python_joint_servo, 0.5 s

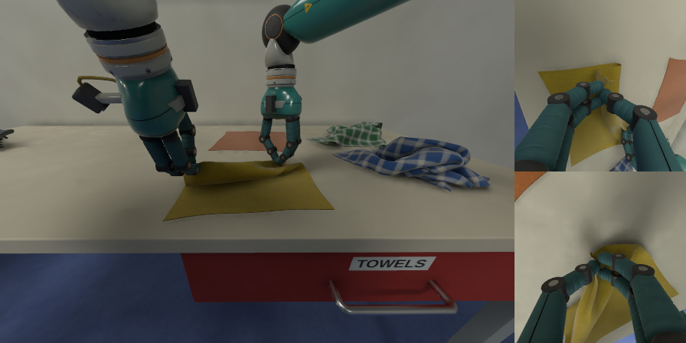R joints 113 36 -93 72 -79 77 4, 570 -51 829, -3 -3 -100, -59 -81 4, 0, tips 0 -9 146, 12 5 147, -12 4 146. L joints 104 60 -84 133 -122 83 101, 453 113 861, 44 0 -90, 90 0 44, 0, tips 0 6 145, 12 -4 147, -12 -2 147. Torso joints 412. Base. Head 0 26. Camera 192 0 973, 90 0 -44, 0 -100 0
right.servo_j([1.977, 0.635, -1.617, 1.251, -1.383, 1.343, 0.069])
right.gripper.move(0.000)
right.move_thumb(0.000, -0.009, 0.146)
right.move_index(0.012, 0.005, 0.147)
right.move_middle(-0.012, 0.004, 0.146)
left.servo_j([1.818, 1.049, -1.464, 2.323, -2.124, 1.447, 1.757])
left.gripper.move(0.000)
left.move_thumb(0.000, 0.006, 0.145)
left.move_index(0.012, -0.004, 0.147)
left.move_middle(-0.012, -0.002, 0.147)
torso.move(0.412)
base.move(0.000, 0.000, 0.000)
head.move(0.000, 0.451)

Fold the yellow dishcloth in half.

right.servo_j([1.987, 0.639, -1.611, 1.253, -1.375, 1.356, 0.068])
right.move_thumb(0.000, 0.003, 0.141)
right.move_index(0.012, -0.004, 0.143)
right.move_middle(-0.012, -0.004, 0.143)
left.servo_j([1.818, 1.048, -1.465, 2.323, -2.125, 1.447, 1.757])
left.move_thumb(0.000, -0.021, 0.128)
left.move_index(0.012, 0.019, 0.134)
left.move_middle(-0.012, 0.019, 0.134)
